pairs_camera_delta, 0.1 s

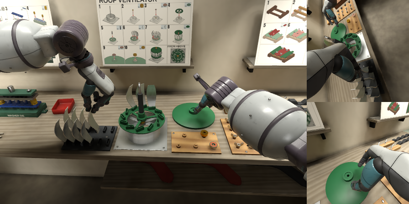R 220 20 879, -33 49 81, 75 -38 54, 38, tips 21 18 153, 22 98 154, 8 54 93. L -216 22 712, -41 74 53, -89 -22 -39, 0, tips 21 -46 154, 25 -62 154, 9 -55 90. Base. Camera 574, -3 -84 -55

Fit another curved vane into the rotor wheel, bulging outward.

R: position x=+0 y=+0 z=+0 grip=+1 thumb thumb_x=+1 thumb_y=+1 thumb_z=+0 index index_x=+0 index_y=-1 index_z=+0 middle middle_x=+0 middle_y=+1 middle_z=-1 | L: position x=+9 y=-40 z=+7 rotation rx=+3.0 ry=+2.0 rz=-5.9 grip=+1 thumb thumb_x=+1 thumb_y=-13 thumb_z=-4 index index_x=+1 index_y=+7 index_z=-2 middle middle_x=+0 middle_y=+0 middle_z=-4 | base forward=+0 left=+0 turn_left=+0.0
